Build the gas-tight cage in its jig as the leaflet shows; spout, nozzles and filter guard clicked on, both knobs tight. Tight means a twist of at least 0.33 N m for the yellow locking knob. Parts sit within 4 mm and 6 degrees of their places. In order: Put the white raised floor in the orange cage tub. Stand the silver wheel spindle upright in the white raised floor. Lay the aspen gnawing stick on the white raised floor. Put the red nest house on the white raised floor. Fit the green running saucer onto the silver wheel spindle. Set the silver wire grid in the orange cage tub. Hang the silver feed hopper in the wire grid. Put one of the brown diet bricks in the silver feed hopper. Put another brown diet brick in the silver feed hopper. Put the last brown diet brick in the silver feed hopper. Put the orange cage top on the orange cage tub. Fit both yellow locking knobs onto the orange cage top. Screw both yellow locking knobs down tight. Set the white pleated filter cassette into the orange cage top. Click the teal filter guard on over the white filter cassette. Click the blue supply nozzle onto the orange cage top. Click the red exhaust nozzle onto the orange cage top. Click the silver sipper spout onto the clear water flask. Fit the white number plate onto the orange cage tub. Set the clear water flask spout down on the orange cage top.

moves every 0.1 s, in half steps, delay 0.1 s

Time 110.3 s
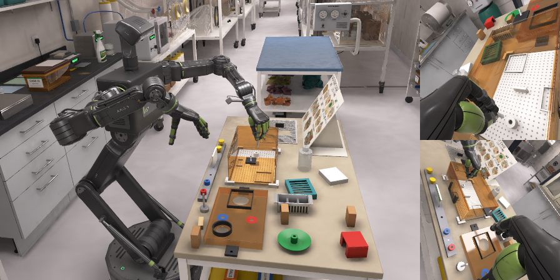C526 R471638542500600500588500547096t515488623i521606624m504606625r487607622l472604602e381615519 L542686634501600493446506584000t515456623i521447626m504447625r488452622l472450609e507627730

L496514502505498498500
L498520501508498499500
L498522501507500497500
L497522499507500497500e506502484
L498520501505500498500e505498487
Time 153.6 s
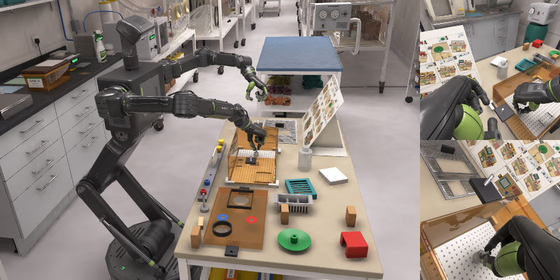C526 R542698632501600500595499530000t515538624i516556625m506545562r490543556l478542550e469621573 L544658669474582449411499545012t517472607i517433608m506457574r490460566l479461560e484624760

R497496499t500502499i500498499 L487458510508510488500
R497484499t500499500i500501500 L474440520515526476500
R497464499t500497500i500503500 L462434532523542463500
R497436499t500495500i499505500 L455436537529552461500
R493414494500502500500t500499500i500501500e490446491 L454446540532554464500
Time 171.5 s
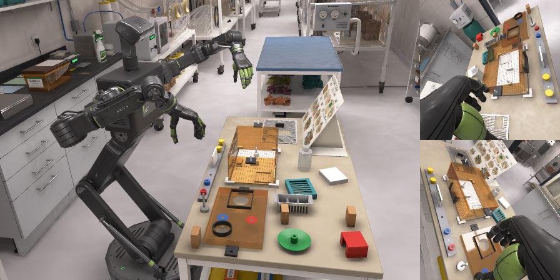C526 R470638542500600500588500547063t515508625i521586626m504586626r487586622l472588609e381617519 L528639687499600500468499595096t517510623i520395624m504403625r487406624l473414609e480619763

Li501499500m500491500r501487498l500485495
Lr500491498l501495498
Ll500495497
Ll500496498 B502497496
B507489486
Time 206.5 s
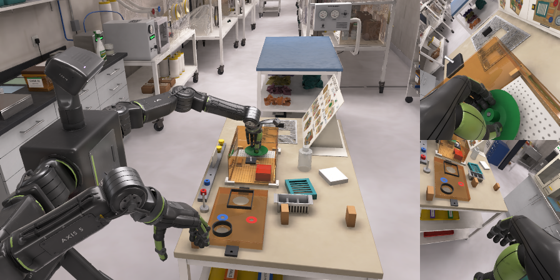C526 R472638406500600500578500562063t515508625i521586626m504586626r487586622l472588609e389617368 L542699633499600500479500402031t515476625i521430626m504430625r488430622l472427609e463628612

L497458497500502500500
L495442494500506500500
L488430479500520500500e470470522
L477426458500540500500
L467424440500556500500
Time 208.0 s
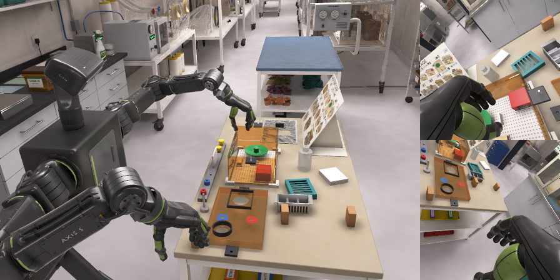C526 R472638406500600500578500562063t515508625i521586626m504586626r487586622l472588609e389617368 L519652588499600501400499509031t515476625i521430626m504430625r488430622l472427609e434623629

L461452423498572501500
L463454422498570501500e518482492
L463456422498570501500e522476490
L462460425498570501500
L463468427498570501500
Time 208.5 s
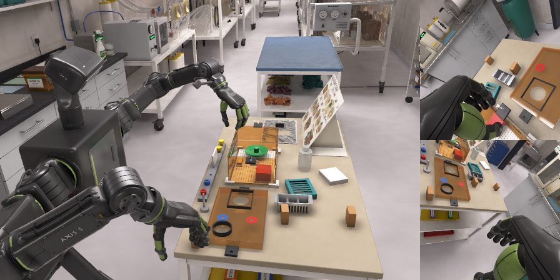C526 R472638406500600500578500562063t515508625i521586626m504586626r487586622l472588609e389617368 L510641569500600501423499563031t515476625i521430626m504430625r488430622l472427609e437619628

L470480437498558501500
L479496457499540503500
L488504477499522503500
L494502492
hold
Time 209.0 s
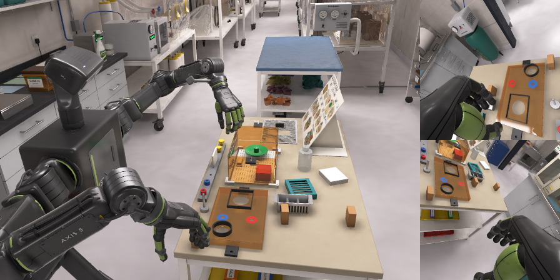C526 R472638406500600500578500562063t515508625i521586626m504586626r487586622l472588609e389617368 L504639557499600501453499588031t515476625i521430626m504430625r488430622l472427609e443616625

hold
hold
B500501501
B501506510
B502515525
B504526542
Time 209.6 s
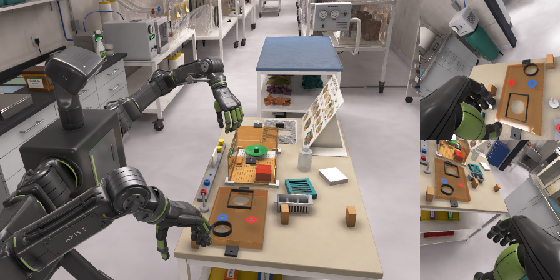C526 R476638410500600501576499565063t515508625i521586626m504586626r487586622l472588609e394617371 L503638563499600501450499586031t515476625i521430626m504430625r488430622l472427609e440616630

L501502513 B505535555
B505541564
B505542566
B505540563
L494494492501502497500 B504535556
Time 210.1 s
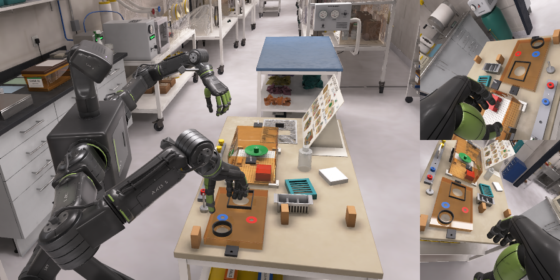C526 R499638451500600500561500579063t515508625i521586626m504586626r487586622l472588609e423617390 L494639605498600500433499574031t515476625i521430626m504430625r488430622l472427609e421616653

B503527543
B502516527
B501507512
B504507513
B509515527
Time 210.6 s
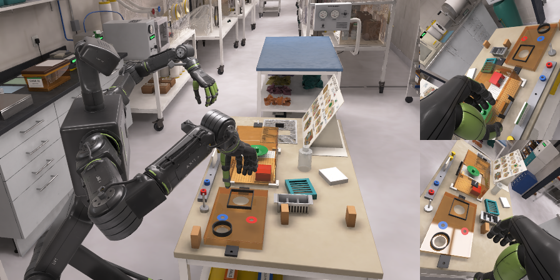C526 R507638473500600500552500585063t515508625i521586626m504586626r487586622l472588609e441617407 L484639626499600500425500566031t515476625i521430626m504430625r488430622l472427609e404616668

B513524544
B517532557
B519537564
B519538566
B518535562
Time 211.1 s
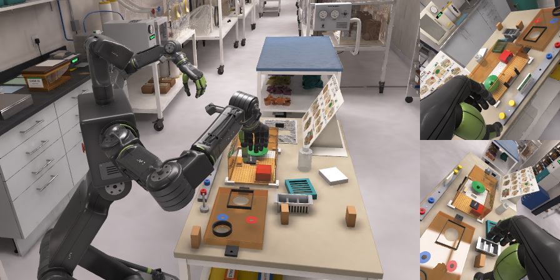C526 R522638513500600500534500594063t515508625i521586626m504586626r487586622l472588609e467617432 L471639659499600500414499551031t515476625i521430626m504430625r488430622l472427609e385617682

B515529553
B511522540
B506513523
B504505511
B507505515
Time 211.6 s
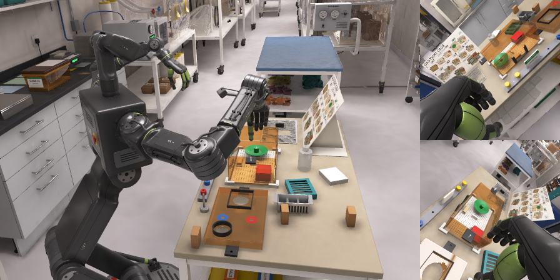C526 R527637546500600500520500598063t515508625i521586626m504586626r487586622l472588609e488617461 L454639682500600499407500537031t515476625i521430626m504430625r488430622l472427609e364616693

B514512530
B522520547
B527525559
B530528566
B530529566
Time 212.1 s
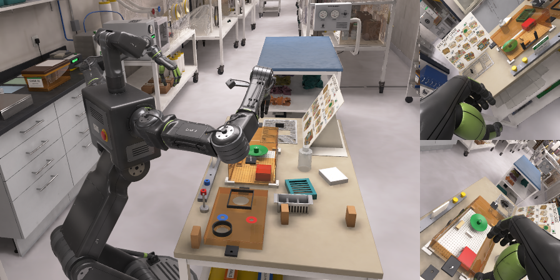C526 R533638578500600500505500600063t515508625i521586626m504586626r487586622l472588609e505617485 L440639701499600500403499523031t515476625i521430626m504430625r488430622l472427609e351616698

B528526561
B524522552
B517515538
B509508521
B505503511
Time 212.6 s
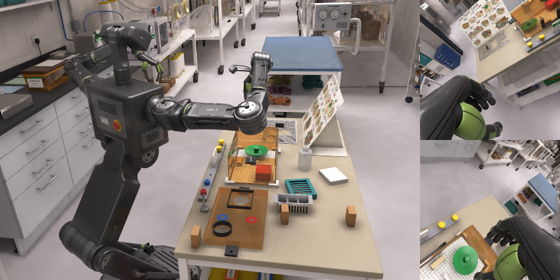C526 R532638620500600500486500599063t515508625i521586626m504586626r487586622l472588609e524617525 L418639723500600499400500504031t515476625i521430626m504430625r488430622l472427609e329616703

B509504516
B519507532
B529511549
B536515560
B539517566
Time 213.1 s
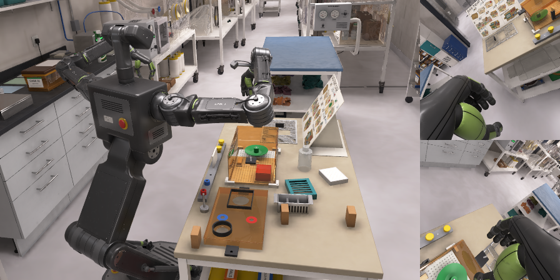C526 R532638641500600501474499597063t515508625i521586626m504586626r487586622l472588609e533617546 L407638731499600500400499492031t515476625i521430626m504430625r488430622l472427609e322616703

B538517566
B534515561
B528512550
B520508535
B510504517
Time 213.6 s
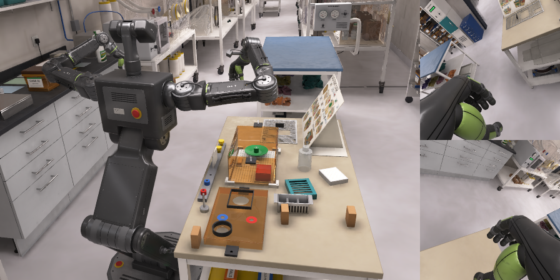C526 R524638688500600500454500589063t515508625i521586626m504586626r487586622l472588609e546617595 L381639748500600499404500470031t515476625i521430626m504430625r488430622l472427609e304616701

hold
hold
hold
hold
hold
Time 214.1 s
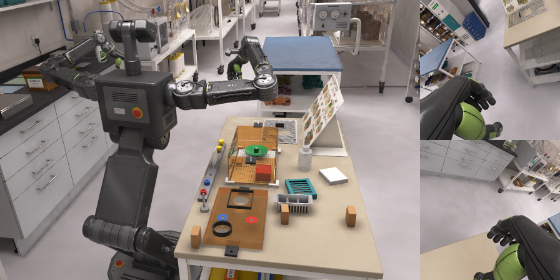C526 R523637690500600501452499588063t515508625i521586626m504586626r487586622l472588609e546617602 L380639748500600500405500469031t515476625i521430626m504430625r488430622l472427609e302616700

hold
hold
hold
R513502501500504500500t500502500m500497500r500498500l500498500
R530510509500510500500t500512500i500490500m500488500r500488500l500488500
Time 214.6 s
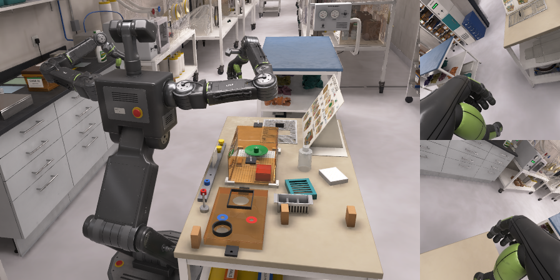C526 R523638691500600500453500588063t515508625i521586626m504586626r487586622l472588609e546617602 L380639749500600499405499469031t515476625i521430626m504430625r488430622l472427609e302616700

R552532518500520500500m500488500l500488500
R572552525500528500500t500511500i500490500m500487500r500488500l500489500
R585566528500530500500t500510500i500487500m500489500r500489500l500490500
R587572529502530499500t500509500i500493500m500494500r500494500l500495500
R587576529502530499500t500503499i500492499m500495499r500495500l500495500
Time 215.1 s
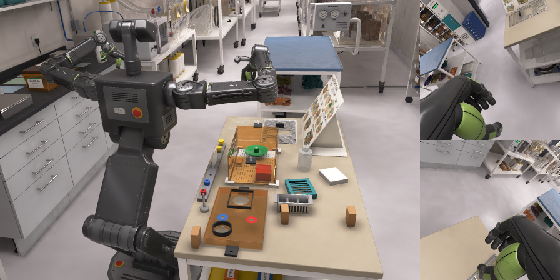C526 R543652699499600500476500597029t515524625i521569626m504567626r487568622l472570609e547620603 L380639749500600499405499469031t515476625i521430626m504430625r488430622l472427609e302616700

R585578528501530497500t500504499
R582580527501530497500t500503499i500495499m500497499
R580580528502530499500t500502500i500499500m500499500
R580582528502530499500t500501500i500499500m500499500e501506537
R578586527501528497500i500501500m500501500
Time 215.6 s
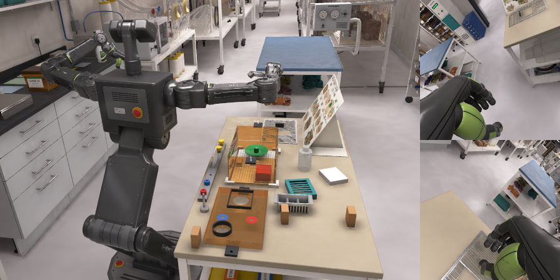C526 R564672706499600500500500600021t515528624i521565625m504565625r487566622l472568609e547623608 L380639749500600499405499469031t515476625i521430626m504430625r488430622l472427609e302616700

R570586524501526497500t500502500i500498500m500499500
R559586520500522500500t500499500i500501500m500501500
R541566514502516499500t500503500i500499500m500499500
R521544508501508497500t500499500i500501500m500501500
R505522502
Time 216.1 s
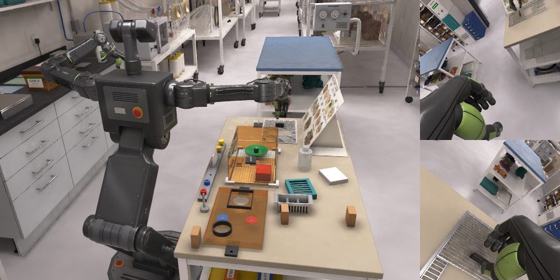C526 R580694711499600500520500598020t515529624i521565625m504565625r487566622l472568609e547627619 L380639749500600499405499469031t515476625i521430626m504430625r488430622l472427609e302616700

hold
hold
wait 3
R498496501
R496496502
hold
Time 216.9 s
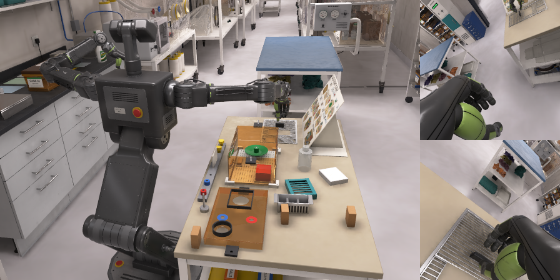C526 R580696711500600500520500598022t515528624i521565625m504565625r487566622l472568609e547629621 L380639749500600499405499469031t515476625i521430626m504430625r488430622l472427609e302616700

R497498499
hold
hold
R499512498
R499528498
R497538499
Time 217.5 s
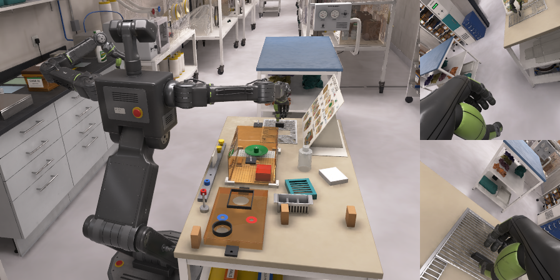C526 R580699712500600500520500598022t515528624i521565625m504565625r487566622l472568609e547630621 L380639749500600499405499469031t515476625i521430626m504430625r488430622l472427609e302616700

R499542498
R499534498
R499522498
hold
R499500498
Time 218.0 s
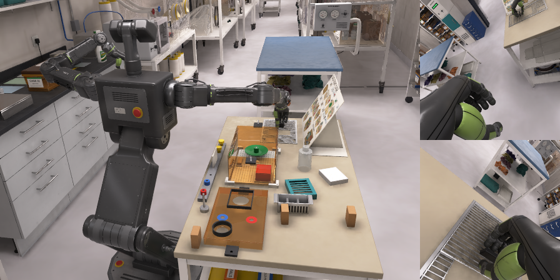C526 R580706712500600500520500598022t515528624i521565625m504565625r487566622l472568609e547633623 L380639749500600499405499469031t515476625i521430626m504430625r488430622l472427609e302616700

Rt500504500i500499500m500499500r500494500l500494500
Rt501511497i500495498m500497499
Rt502518495i500491498m500495499
Rt502518494i500490497m500495498
Rr500499500l500499500
Ri499493498m500497499r500498500l500498500
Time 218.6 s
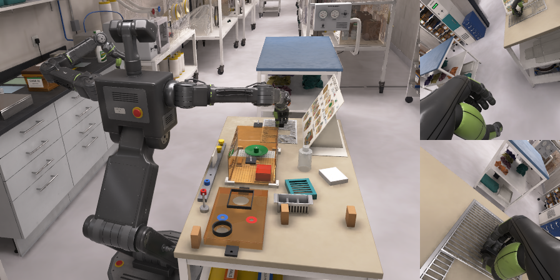C526 R580707712500600500520500598005t516540621i521559624m504561624r487560622l472562609e547633623 L380639749500600499405499469031t515476625i521430626m504430625r488430622l472427609e302616700

hold
Rt501510496i499492498m500497500r500497499l500498500
Rt501511496r500496498l500498500
Ri500492498m500497500
Rt501513495i500492497m500496499l500498500
Ri500491497r501498499
Rt501514495
hold
Rr500499500l500499500
R499496498
R499480498
R496456500e503478492
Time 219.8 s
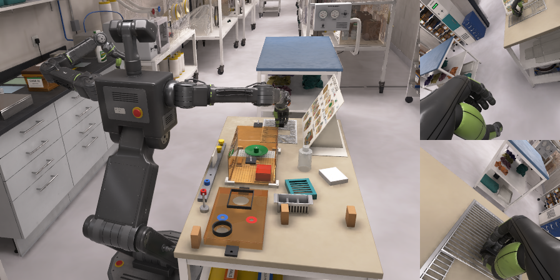C526 R580706712500600500520500598003t516540622i521558624m504559624r488559622l472557609e547633623 L380639749500600499405499469031t515476625i521430626m504430625r488430622l472427609e302616700

R478420505503496501500i500490497m501495499r500498499e504464481
R455394511503490501500e504460479
R429392517502484499500t501516494r500499500l501499500e501466482
R409400523502480499500e500470491
R398416526500478500500t502518493i499491497m500495498l500498500e499472503
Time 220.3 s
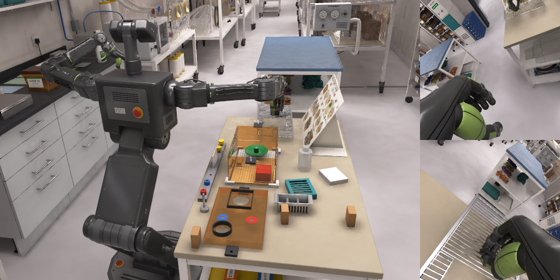C526 R571687714500600502513498599004t516538623i522557624m504558625r487558621l472557609e548625618 L380639749500600500405500469031t515476625i521430626m504430625r488430622l472427609e302616700

R393420530503476501500i499490497r500497499
R389428530503474501500
R386432529502474499500
R384438530502474499500
R382442531503472501500e492476545
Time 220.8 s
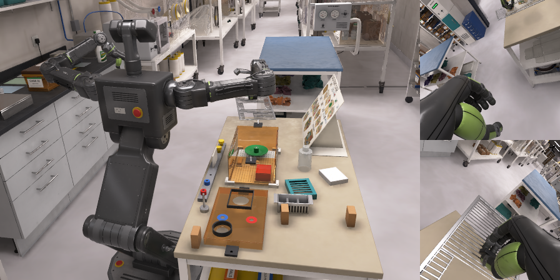C526 R542667722500600504491496600003t516538623i521557625m504557625r487556621l472555609e547619621 L380639749500600499405499469031t515476625i521430626m504430625r488430622l472427609e302616700

R381448529503472501500e489472549
R386454529504474498500e487476550
R410472520502480499500t501519492i499490496r501500500e487484545
R442488513500486500500
R474496505
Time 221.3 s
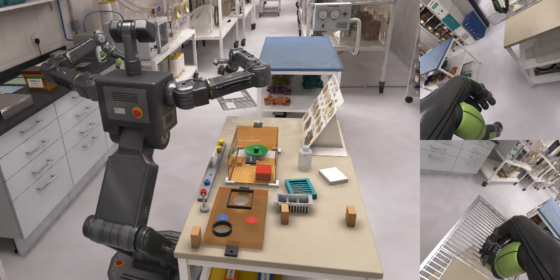C526 R513656730499600506468494595003t516538623i521557625m504557625r487556621l472555609e544613633 L379639749500600499405499469031t515476625i521430626m504430625r488430622l472427609e302616700

R493498499
hold
R501496497
Rr499501500
hold
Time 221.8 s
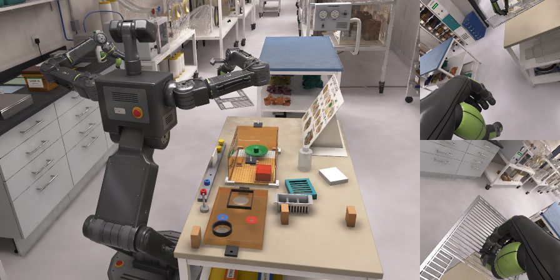C526 R509656731499600506465494594003t516538623i521557625m504557625r488557621l472555609e544613635 L380639749500600499405499469031t515476625i521430626m504430625r488430622l472427609e302616700

Rr500498499 B498499496
B494498484
B488496466
Rr500499500 B482494450
B478493440
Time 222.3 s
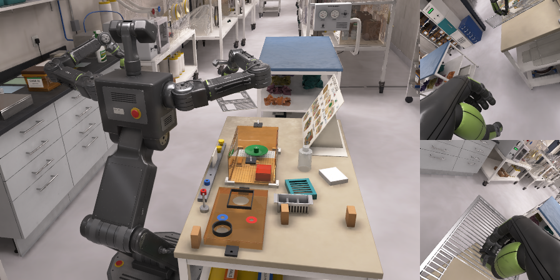C526 R516656721499600505472495596003t516538623i521557625m504557625r488556621l472555609e544613626 L388639748500600499403500476031t515476625i521430626m504430625r488430622l472427609e306617703

B476493434
B475492434
B477493439
B482494450
B488496465
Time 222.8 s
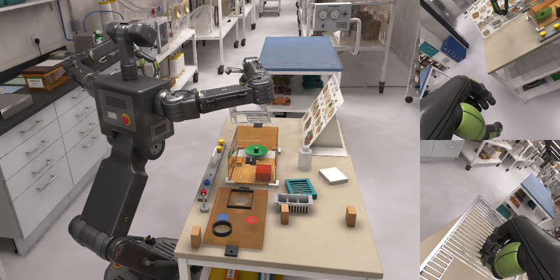C526 R534655681501600506495494600003t516538623i521557625m504557625r488556621l472555609e539613582 L416639736499600500400499499031t515476625i521430626m504430625r488430622l472427609e325616713

B494498482
B496498489
B494495481
B490491464
B485488449
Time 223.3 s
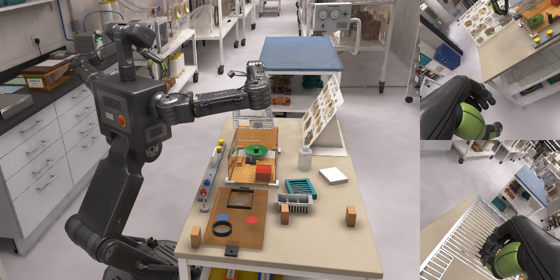C526 R539656667501600505503495600003t516538623i521557625m504557625r488556621l472555609e535613566 L425640733499600499400500507031t515476625i521430626m504430625r488430622l472427609e334616716

R502494486502500499500 B481486438
B479484433
B480485435
Rt502520492i499489496r500500501 B482486442
B486489453
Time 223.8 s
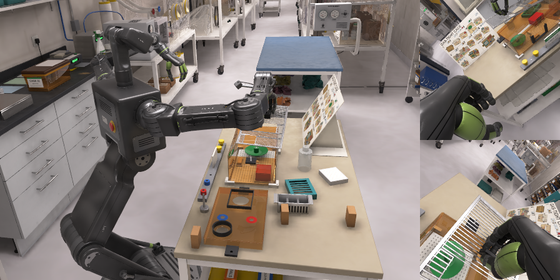C526 R548655617503600506528494596003t516538623i521557625m504557625r488557621l472555609e518613520 L454639709499600500405499532031t515476625i521430626m504430625r488430622l472427609e363616717

B491493468
R497496503r500498500 B496497485
Rt502519492r500496498
hold
hold
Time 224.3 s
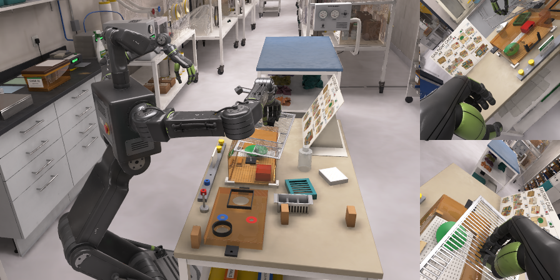C526 R548656607503600505534494594003t517539623i521557625m504557625r487555621l472555609e512613511 L460639704499600500407499537031t515476625i521430626m504430625r488430622l472427609e370616717

Rr500499500
hold
hold
hold
hold
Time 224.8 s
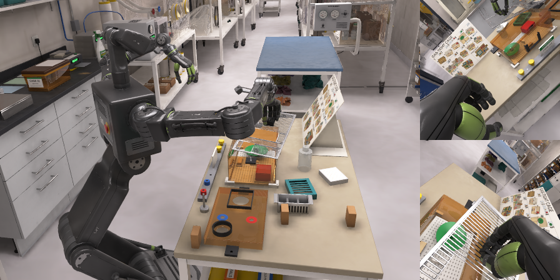C526 R548655607503600505534494594003t517539623i521557625m504557625r487555622l472555609e512613511 L460639704499600500407500537031t515476625i521430626m504430625r488430622l472427609e370616717

R486490517500496500500
R472490535499490498500
R455514557499482498500
R448542569499480498500
R459554551499486498500t500520491i499488495r500500501e515514539
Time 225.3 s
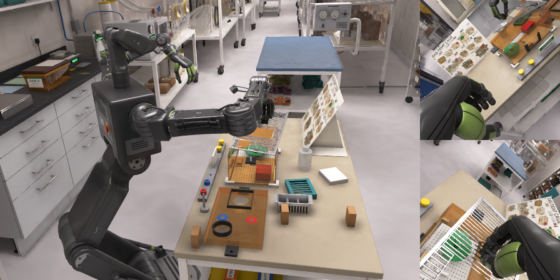C526 R541658616504600505525494597003t517539623i521557625m504557625r487555622l472555609e514613516 L460639704499600500407499537031t515476625i521430626m504430625r488430622l472427609e370616717

R479550522502492499500e507516516
R493528503e503510507
R497508497500500500500i500488495r500498499
hold
hold
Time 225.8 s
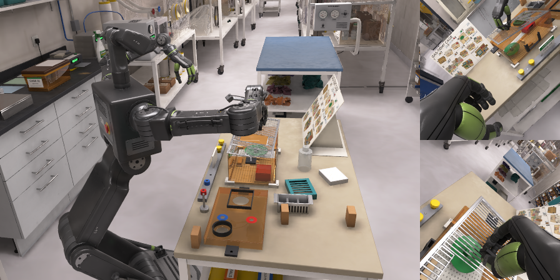C526 R537667622504600506520494598003t516539623i521557625m504557625r487555622l472555609e517616521 L460639704499600500407499538031t515476625i521430626m504430625r488430622l472427609e370617717

hold
hold
R500496496
R502496495
R500496496
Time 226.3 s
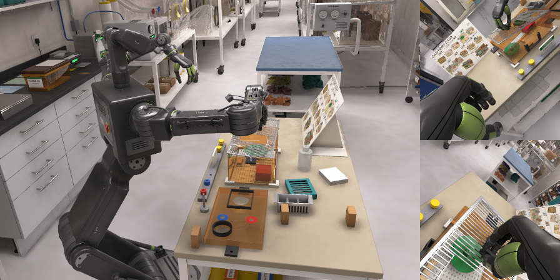C526 R538667622504600506520494598003t516539623i521557625m504557625r487555622l472555609e517616521 L460639704499600500407500537031t515476625i521430626m504430625r488430622l472427609e370617717

hold
hold
R497496499497498497500
R498494501492496492500
R498492501490496491500
R498492501490496493500
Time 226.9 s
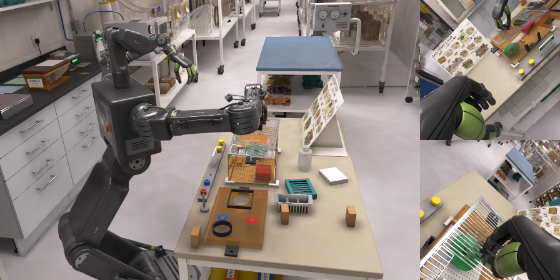C526 R538666622507600502518497598003t516539623i521557625m504557625r487555622l472555609e517615522 L460639704499600500407499537031t515476625i521430626m504430625r488430622l472427609e370617717

R497492499490496493500r501499500
R497492499490496493500
R498494501490496493500
R498494501490496493500
R497494499
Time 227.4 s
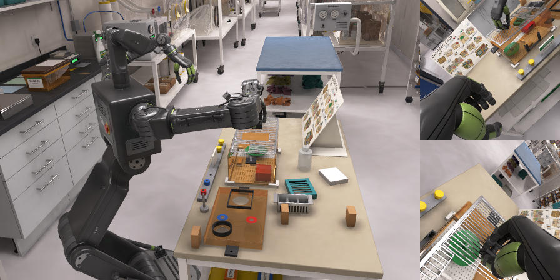C526 R538666622513599494514504599003t516539623i521557625m504557625r488555623l472555609e517613526 L460639704499600500407499537031t515476625i521430626m504430625r488430622l472427609e370617717

hold
hold
hold
hold
R497510499497500499500
R497520499496502500500
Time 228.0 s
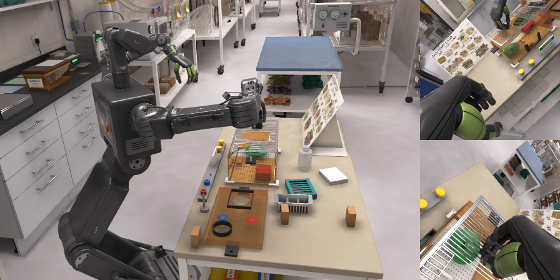C526 R538665622514599492514506599003t516539623i521557625m504557625r488555623l472555609e517612527 L460639704499600500407500537031t515476625i521430626m504430625r488430622l472427609e370617717

R497524499
R499520498498500501500
R490512493
R484502488
R489500490
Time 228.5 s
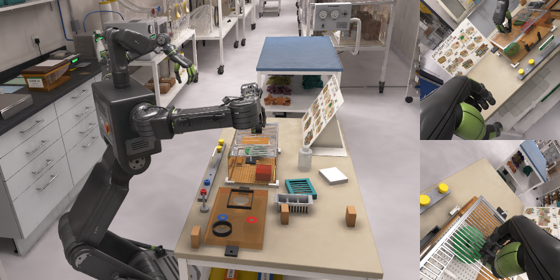C526 R537671622513599490514508599003t516539623i521557625m504557625r488556623l472555609e518614527 L460639704499600500407499537031t515476625i521430626m504430625r488430622l472427609e370617717

R496502495499500503500
R501506497498500505500
R501508497498500505500t501520491i499487495r500499500
R499506498497500503500
R500506500495500502500e502496514
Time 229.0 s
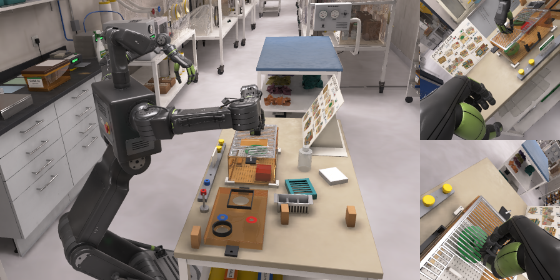C526 R536673621510599489514509599003t516539623i521557625m504557625r488556623l472555609e518615527 L460639705499600500407500537031t515476625i521430626m504430625r488430622l472427609e370617717

R500506500e502494514
R500506500496500500500
R501506502496500500500
R503506501496500500500
R500504500
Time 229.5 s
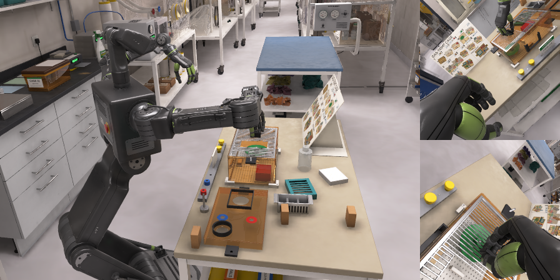C526 R536676622509599485514513598003t516539623i520557625m504557625r488556623l472555609e519615530 L460639704499600500407500538031t515476625i521430626m504430625r488430622l472427609e370616717

R498502496498500501500
R498500496
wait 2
R498502496t500511496i500493498m500498499r499500500
Rt500501500i500499500m500499500r500500501
Rt500498500i500502500m500502500r500502500l500502500
Rt500496500i500505500m500505500r501505500l500505500
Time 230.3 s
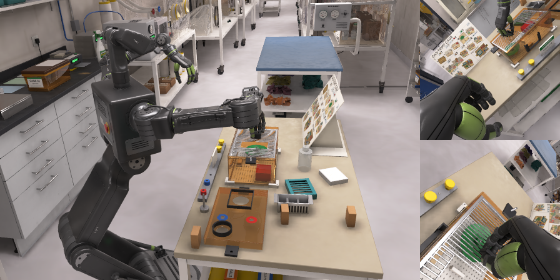C526 R537677622509598484514514598004t516538624i520557625m504557625r487556623l472555609e519615531 L460639704499600500407500537031t515476625i521430626m504430625r488430622l472427609e370616717

Rt500494500i500507500m500507500r501507498l500510500
Rt499493500i500509500r500508499
Ri501509501l500508500
R499500498t500497501i501509502
R499492498t500499501i501508502r500501499
